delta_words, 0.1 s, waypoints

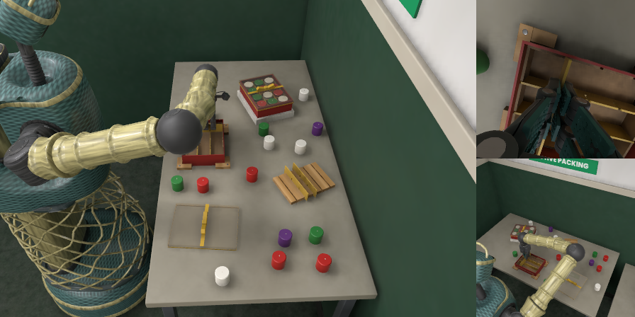R -104 1026 1212, 1 100 0, 5 0 -100, 2. Base. Camera 1098, 1 71 71, 100 -1 0

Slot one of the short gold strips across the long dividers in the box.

R down 18 ccw 1 close 2 B500500500
